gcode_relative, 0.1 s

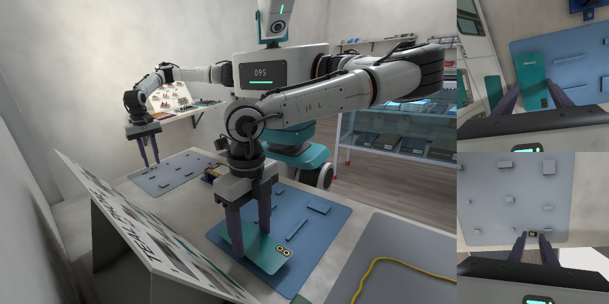R 471 -326 29, 0 0 -100, 98 -20 0, 33. L 537 252 35, 0 0 -100, -100 6 0, 72. Base. Camera 798 489 393, -63 -67 -40, -70 71 -10

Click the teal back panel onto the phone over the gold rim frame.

T2 G91 G1 X-8.3 Y-11.4 Z11.5 A0.0 B-0.1 C0.5 S62.9
